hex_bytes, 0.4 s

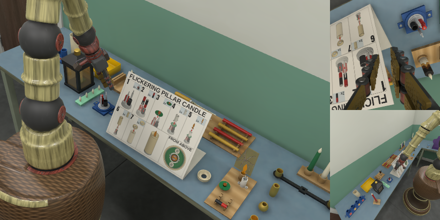R -149 946 1224, 29 94 20, -53 -1 85, 21. Base. Camera 1183, 6 66 75, 100 -9 0

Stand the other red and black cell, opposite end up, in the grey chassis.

73E3407E08C86F9A6FD6B800800800
